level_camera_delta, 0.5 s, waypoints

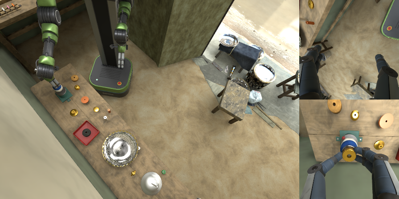R -551 1048 550, 0 100 0, 78 0 -63, 25, tips 0 -23 144, 12 19 146, -12 19 146. L -114 1068 776, -2 90 -43, 4 43 90, 126, tips 0 75 145, 12 -74 147, -12 -74 147. Base. Camera 1226, 8 91 40, 100 -9 0

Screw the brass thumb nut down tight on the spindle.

R501499500500408500509t500496500i500504500m500504500 L500500500 B500500500
